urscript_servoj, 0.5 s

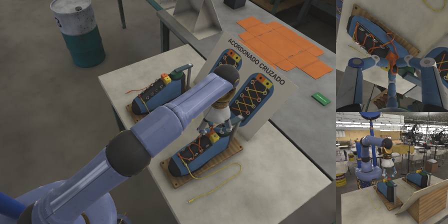R joints 14 47 37 55 -26 85 12, 639 28 176, 0 -1 -100, 100 6 0, 18, tips 0 -17 133, 15 8 133, -15 9 133. Torso joints 453. Base. Camera 279 -277 856, 31 53 -79, 86 -50 0
servoj([0.2446, 0.8129, 0.6419, 0.9668, -0.4578, 1.4851, 0.2139])
rq_move(222)
set_thumb([0.000, -0.017, 0.133])
set_index([0.015, 0.008, 0.133])
set_middle([-0.015, 0.009, 0.133])
set_torso([0.453])
set_base([0.000, 0.000, 0.0000])

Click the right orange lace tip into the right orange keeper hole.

rq_move(252)
set_thumb([0.000, -0.007, 0.133])
set_index([0.007, 0.004, 0.133])
set_middle([-0.008, 0.004, 0.133])
set_base([0.000, 0.000, -0.0004])
